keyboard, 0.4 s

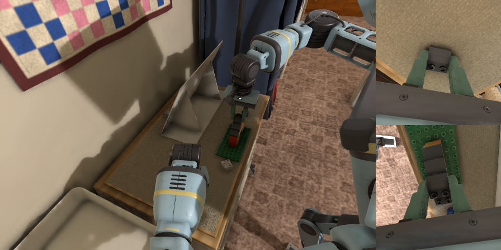R 157 532 586, 0 100 0, -90 0 44, 30. L -33 637 331, -1 100 0, 99 1 14, 31. Base. Camera 668, -5 69 72, 100 7 0

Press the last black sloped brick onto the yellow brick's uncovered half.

R> d1 f12 s1 x30 L> x30
